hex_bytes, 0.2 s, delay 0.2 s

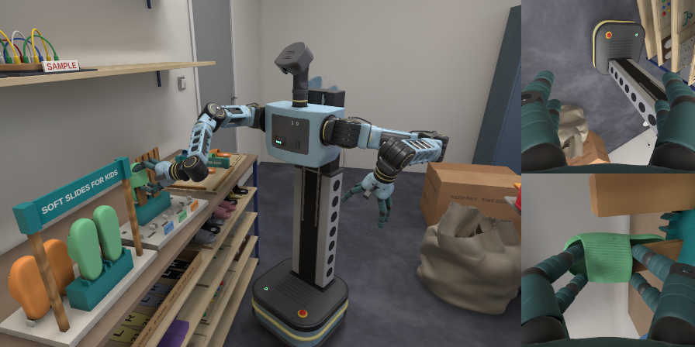R -418 403 1003, -92 25 32, 22 97 -11, 49, tips 19 -32 131, 19 33 131, -19 33 131, -19 -33 131. L 319 457 852, -17 92 35, -71 -36 61, 112, tips 19 66 131, 19 -66 131, -19 -66 131, -19 66 131. Base. Camera 594, -1 37 93, 100 2 0

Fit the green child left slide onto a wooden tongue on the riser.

8008008008008008008698007E37FD8008158018008148008007ED800800800800800800800000800800800800800800800800800800800800800800800
